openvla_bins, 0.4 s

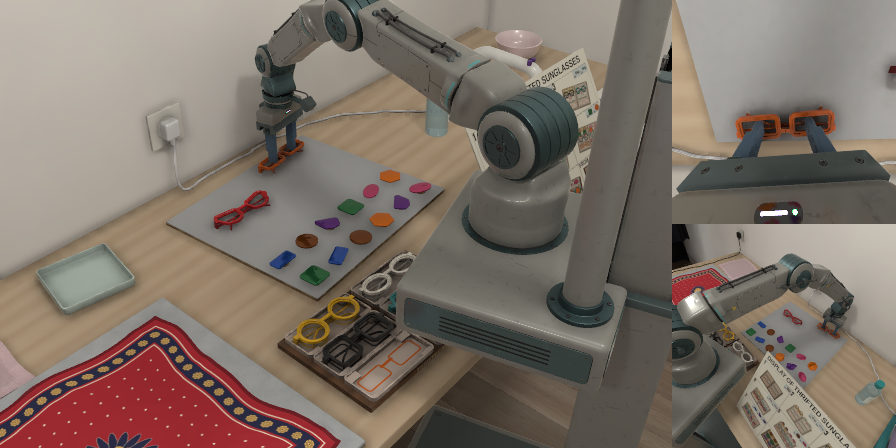R -122 -167 1768, 2 81 59, -55 50 -67, 58. Base. Camera 1719, -2 -81 -59

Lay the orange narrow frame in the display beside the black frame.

128 128 128 128 127 127 1 128 128 128
